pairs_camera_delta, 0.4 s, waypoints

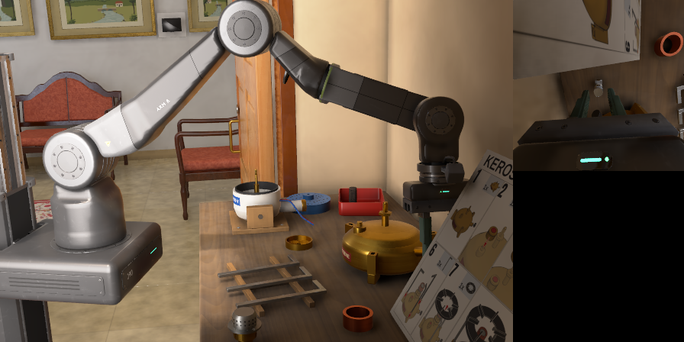R 311 137 1036, 5 99 11, -100 6 -7, 34. Base. Camera 1325, -4 -97 -24

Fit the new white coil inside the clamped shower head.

position x=+2 y=+31 z=+9 rotation rx=+0.0 ry=+0.0 rz=-0.1 | base forward=+0 left=+0 turn_left=+0.0
